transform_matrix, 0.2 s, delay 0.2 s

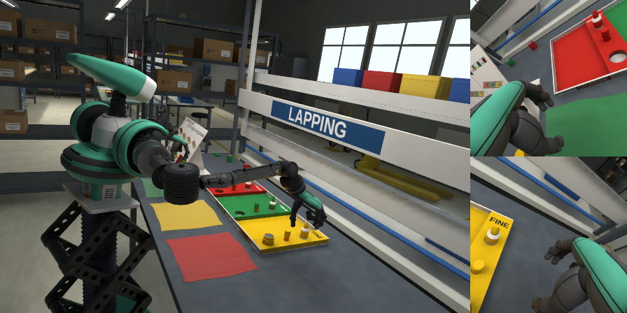R 387 -660 1003, 1 1 -100, 81 -59 0, 64, tips 15 7 124, 24 86 126, 6 86 126, -10 40 66, -22 39 59. L 426 126 1000, 0 1 -100, -100 3 0, 50, tips 15 -14 124, 24 -79 125, 6 -79 125, -10 -40 66, -21 -39 59. Base. Camera -503 -1161 1491, 69 67 -27, 71 -69 11
right matrix: 0.588 0.809 0.008 0.387 0.808 -0.588 0.012 -0.660 0.015 -0.001 -1.000 1.003; gripper: 0.064; thumb: 0.015 0.007 0.124; index: 0.024 0.086 0.126; middle: 0.006 0.086 0.126; ring: -0.010 0.040 0.066; little: -0.022 0.039 0.059
left matrix: -0.030 -1.000 -0.002 0.426 -1.000 0.030 0.006 0.126 -0.006 0.002 -1.000 1.000; gripper: 0.050; thumb: 0.015 -0.014 0.124; index: 0.024 -0.079 0.125; middle: 0.006 -0.079 0.125; ring: -0.010 -0.040 0.066; little: -0.021 -0.039 0.059
base: 0.000 0.000 0.000

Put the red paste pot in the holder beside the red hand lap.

right matrix: 0.589 0.808 0.008 0.387 0.808 -0.589 0.012 -0.660 0.014 0.000 -1.000 1.003; index: 0.024 0.087 0.126; middle: 0.006 0.087 0.126; little: -0.021 0.039 0.059
left matrix: -0.030 -1.000 -0.001 0.426 -1.000 0.030 0.006 0.126 -0.006 0.002 -1.000 1.000; middle: 0.006 -0.078 0.125; little: -0.021 -0.039 0.060
base: -0.007 0.049 0.226
